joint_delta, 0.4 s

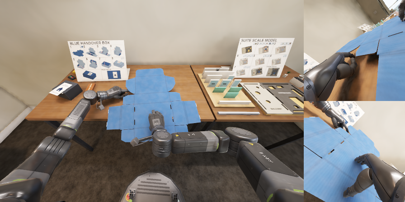R joints 57 21 -89 123 -4 -94 80, 410 22 803, 34 3 -94, 92 20 33, 96, tips 15 -12 123, 21 106 124, 4 108 125, -13 107 122, -28 104 102. L joints 41 35 -24 64 108 -51 -77, 626 238 795, 39 -44 -81, -48 65 -59, 0, tips 33 -78 95, 29 -110 122, 6 -40 64, -10 -37 59, -22 -37 55. Torso joints 240. Base. Head 4 43. Camera 118 7 1326, 67 5 -74, 6 -100 0

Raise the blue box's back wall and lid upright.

R517497538486606504482500t500500500i500500500m501498501r500500500 L526472459495484539521500t501500500i500499500m500500500r500500500l500500500 B500500500
